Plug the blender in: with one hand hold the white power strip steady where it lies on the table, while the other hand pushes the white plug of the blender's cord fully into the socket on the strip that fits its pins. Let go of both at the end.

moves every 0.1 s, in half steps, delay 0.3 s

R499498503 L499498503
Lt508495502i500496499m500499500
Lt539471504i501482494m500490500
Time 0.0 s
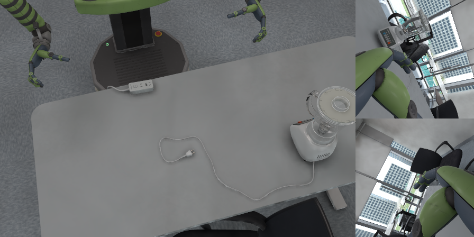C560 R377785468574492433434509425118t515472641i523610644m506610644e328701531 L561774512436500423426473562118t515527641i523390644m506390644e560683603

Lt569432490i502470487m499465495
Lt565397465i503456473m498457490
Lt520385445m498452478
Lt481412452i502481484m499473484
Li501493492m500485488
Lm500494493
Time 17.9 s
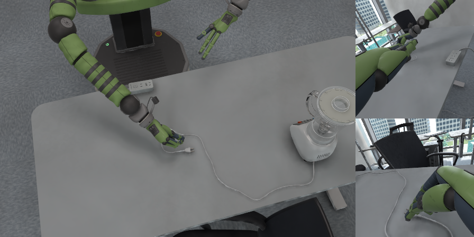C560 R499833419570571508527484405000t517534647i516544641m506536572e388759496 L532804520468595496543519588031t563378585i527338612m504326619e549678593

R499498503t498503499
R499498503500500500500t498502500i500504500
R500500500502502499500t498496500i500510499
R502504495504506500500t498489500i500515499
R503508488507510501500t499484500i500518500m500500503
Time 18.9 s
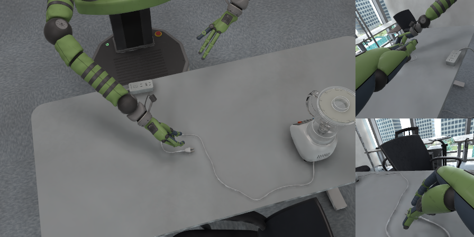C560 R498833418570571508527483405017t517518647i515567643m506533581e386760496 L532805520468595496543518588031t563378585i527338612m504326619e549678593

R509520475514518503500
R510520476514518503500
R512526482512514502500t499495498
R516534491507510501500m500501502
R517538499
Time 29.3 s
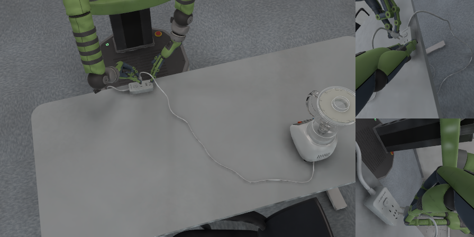C560 R453829490571570510483503598004t517527647i515556644m506536567e406710511 L493834510530595491582479553031t563378585i527338612m504326619e506686555

R500506500 L507522506500498500500
L509518507
L508512508
Lm500502502
L504506505501500497500
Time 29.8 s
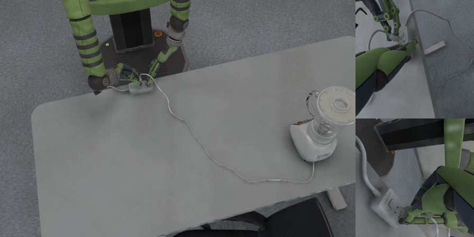C560 R453832490571570510483503599004t517527647i515556644m506536567e406711510 L491839509530595491582479553031t563378585i527338612m504325618e502689552

hold
Li500501501m500505505
L502502504m500506506
Li500501502m501506507
Lm501504506
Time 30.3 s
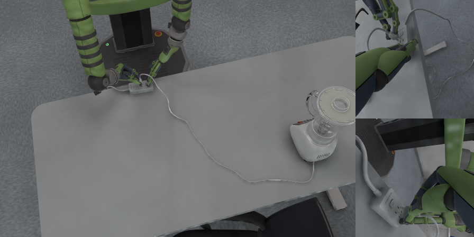C560 R453832490571570510483503599004t517527647i515556644m506536567e406711510 L492841510528595490582481553033t563378585i527337611m504323615e503691551

R502498504 Li500501502m501505506
Lm501506508
Li500502502
Li500503503m501507508
Li500503502
Li501500499m501507507
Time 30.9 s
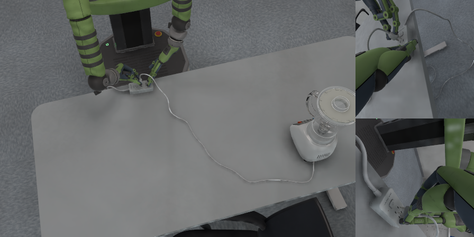C560 R453832490571570510483503599004t517527647i515556644m506536567e406711510 L492841510528595490582481553032t563378585i527337612m504324616e503691551

Lm501506506
Li501500499m501507507
Li500499500
hold
hold
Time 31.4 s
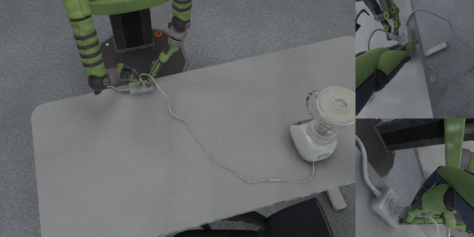C560 R453832490571570510483503599004t517527647i515556644m506536567e406711510 L492841509528595489583482553031t563378585i527338612m504325617e503691551

R501500502497500499500 Lm501507508
R502502504497502497500
R502506504 Li500499498m501508508
R501506502 Lm501508509
R501508502 Li500501500
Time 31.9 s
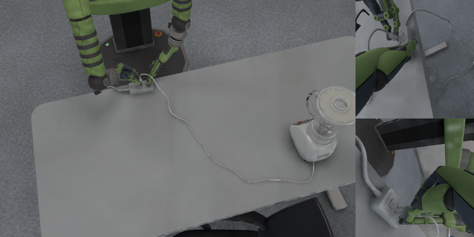C560 R453832490571570509483504599004t517527647i515556644m506536567e406711510 L492841509528595489583482553032t563378585i527337612m504325618e503691551

R501508502 Li500501501
R501508502
R501506502
Lm501508508
hold
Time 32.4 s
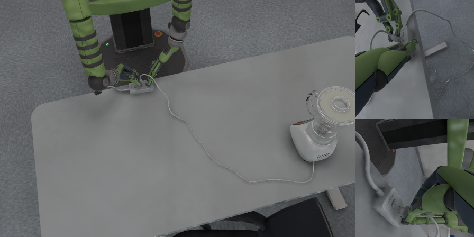C560 R454834490572569508484505599004t517527647i515556644m506536567e406712509 L492841509528595489583482553031t563378585i527338612m504326618e503691551

R498500501
hold
Lm502508509
Rt499521498i502480491
Rt500525498i503477490
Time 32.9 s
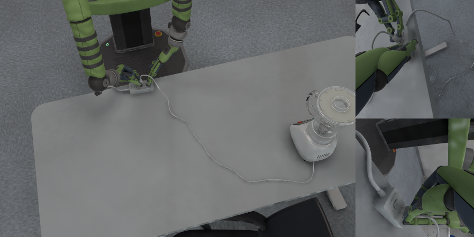C560 R454834490572569508484505599004t517527647i515556644m506536567e406713509 L491841509528595489583482553031t563378585i527338612m504326619e503691551

R501502502t500527497i503475489
R503504501t500518499i503482493
R503508501i503483493
R503512501t500520498i504481492 Lm501508508
R503516501t500524498i504477490
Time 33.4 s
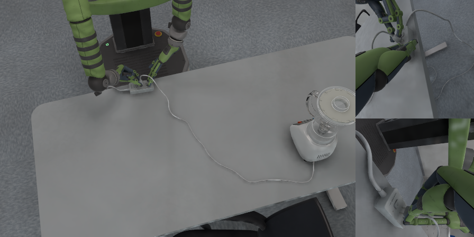C560 R453835490572569508484505599004t517527647i513556643m506536567e406713509 L492841509528595489583482553031t563378585i527338612m504326619e503691551

R502520499t501529497i504474488
R502522499t502533496i505471486
R502524499t503537494i506468483
R503522501t503541493i507465481
R504522498t503541493
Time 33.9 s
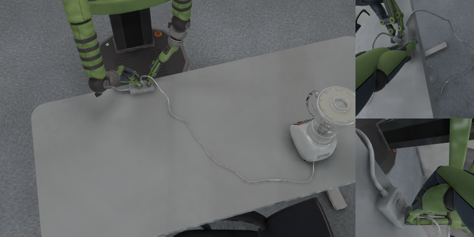C560 R454836490572569508484505599004t515527647i513556643m506536567e406714508 L491841509528595489583482553031t563378585i527338612m504326619e503691551

R504522498
hold
hold
R504524498 Lm502508508
R504528498
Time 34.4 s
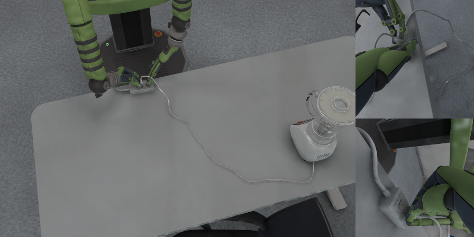C560 R454837490572568509484504599003t514528646i513557643m506536567e406716508 L491841509528595489583482554031t563378585i527338612m504326619e503691551

R506532498
R506536498
hold
hold
Lm502507508
hold
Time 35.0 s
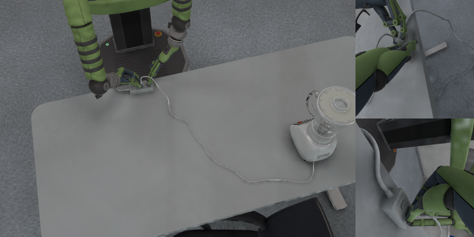C560 R454839490573568509484504599003t513528646i513557643m506536567e406717507 L491841509528595489583482554031t563378585i527338612m504326619e503691550

hold
R504518500t502520499i504481493
R503508501t500501500i500499500m500500499 Lm503508508
R503502503t500499500i500501500m500500499
R502496504t500498500i500501500m501500500
R500490504t499498500i500500499m501500500
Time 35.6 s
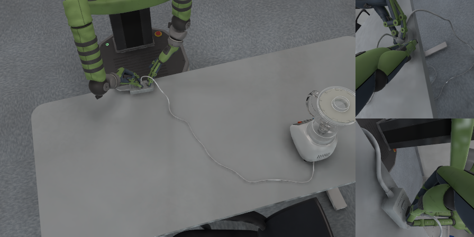C560 R454839490573568509484504599004t513528646i513558643m506536567e406717507 L492841510528595489582482554031t563378585i527338612m504326619e503691550

R494484502t499497500i500501499 L502502506
R483474501t499488500i501507500m500499502 L497496503
R471462499t499482499i501513500m500498508 L494486501m501507508
R458448498t499486500i501509501m500499506 L493472499
R450436495i501504500m501497506 L496458500
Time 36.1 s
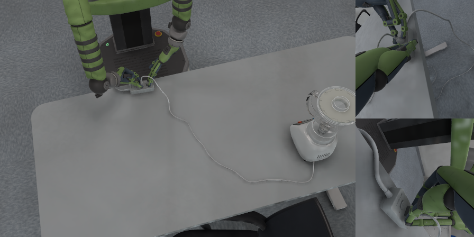C560 R453837490572569508484505599010t515524647i513562643m506536567e406715508 L492840509528595489582482554031t563378585i527338612m505327619e503690551

R444428496t499498500m501497506 L504448505m500504504
R441426495m501498505 L516442513m499495495
R443426494 L536446524m499493493
R443428494t499501500m500500503 L555452533m499493492
R450434495 L569458540
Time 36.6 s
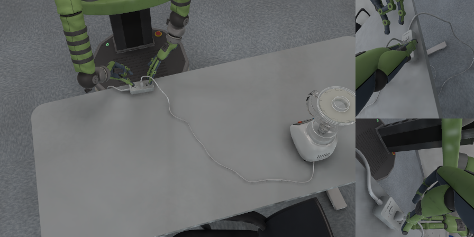C560 R444826489572569508484505599027t516510646i515571644m507532574e401707511 L491833509530595491582479553027t563378585i527338612m506334627e505686555

R457444496m500500503 L576462546
R467456499 L579464547
R474468500 L579466547
R483480501m500500503 L570470542
R492490501 L559474536
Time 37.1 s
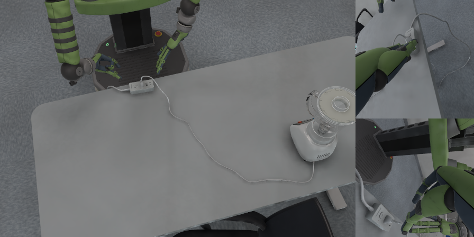C560 R433812488572569508484505599027t516510646i515571644m506533575e393697516 L503824516530595491582479553031t563378585i527338612m504326619e520679568

L545480529
Rm501500503 L535484522
L523488514
hold
Rm500500503
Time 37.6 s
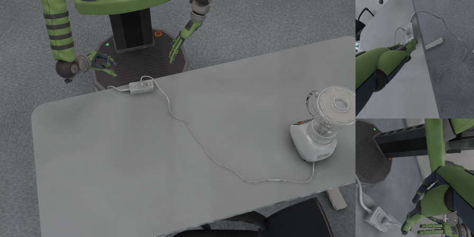C560 R430809488572569508484505599027t516510646i515571644m506533576e391694518 L517818524530595491582479553031t563378585i527338612m504326619e543678586

hold
hold
Rm500500503
hold
hold
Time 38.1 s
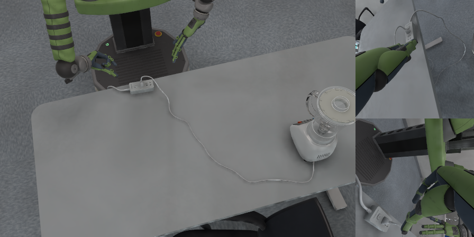C560 R430809487572569508484505599027t517510646i515571644m506534577e391694518 L519817525530595491582479553031t563378585i527338612m504326619e548679589

hold
hold
hold
Rm500500502
hold
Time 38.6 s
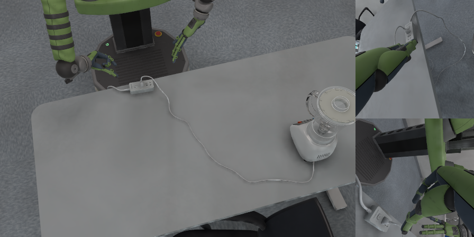C560 R430809488572569508484505599027t517510646i515571644m506534578e391694518 L519817525530595491582479553031t563378585i527338612m504326619e548679589

done
